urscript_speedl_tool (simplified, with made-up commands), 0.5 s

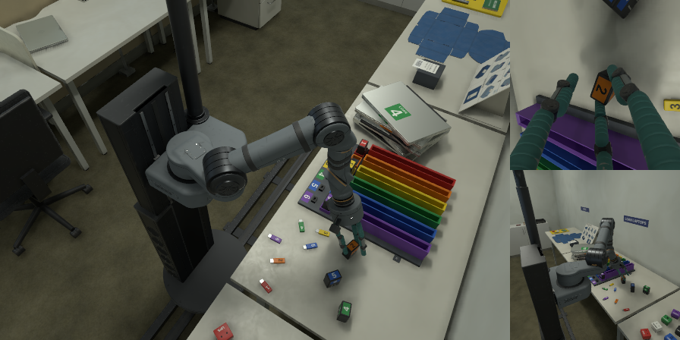R 339 1128 537, 30 88 -36, -95 24 -22, 52. Base. Camera 1192, 0 79 61, 100 0 0

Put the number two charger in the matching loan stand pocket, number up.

speedl(in_tool([0.005, -0.040, -0.101, 0.01, -0.01, -0.02]), a=5)
rq_move(169)
set_base([0.000, 0.000, 0.000])
